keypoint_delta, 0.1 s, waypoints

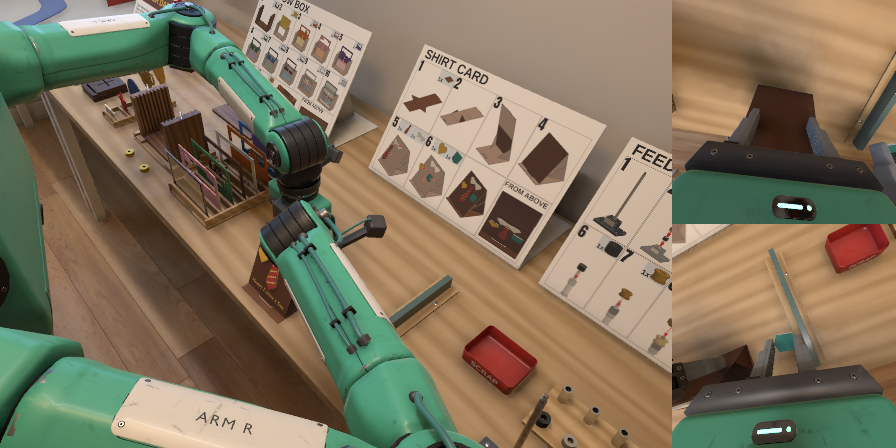R 35 645 529, 39 88 28, 47 7 -88, 28. L -56 660 656, -1 100 0, 67 1 -74, 70. Base. Camera 751, 1 68 73, 100 -1 0

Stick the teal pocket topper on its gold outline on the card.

R442514469521487509541462539 L500500500501500501500500499 B500500500
